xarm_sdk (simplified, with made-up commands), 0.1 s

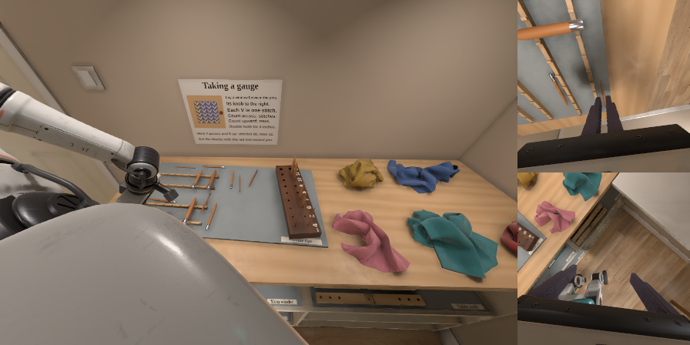R 274 -280 331, 15 3 -99, -29 -95 -8, 128. L 106 571 68, -31 37 -87, -79 -61 2, 11. Base. Head 42 41. Camera 132 57 545, 56 51 -66, 67 -74 0
right.set_servo_cartesian([273.8, -280.0, 331.0, -175.6, -7.4, -17.7])
right.set_gripper_position(850)
left.set_servo_cartesian([106.5, 570.8, 67.7, 178.4, 29.1, -53.1])
left.set_gripper_position(72)
base.move(0.0, 0.0, 0.0)
head.move(42.4, 41.2)

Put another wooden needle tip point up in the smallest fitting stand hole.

right.set_servo_cartesian([273.9, -279.9, 331.1, -175.5, -7.4, -17.7])
left.set_servo_cartesian([103.6, 573.5, 62.6, 180.2, 29.9, -52.3])
head.move(42.3, 41.2)
